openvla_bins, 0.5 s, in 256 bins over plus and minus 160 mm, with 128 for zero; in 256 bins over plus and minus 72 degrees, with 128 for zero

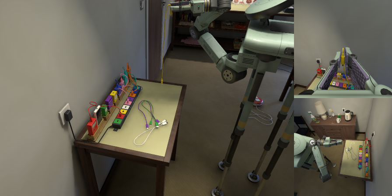R 134 -456 1107, -99 4 12, 8 -58 81, 10. Base. Camera 872, 0 -81 -58

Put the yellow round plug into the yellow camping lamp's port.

145 152 154 127 136 117 0 128 128 128
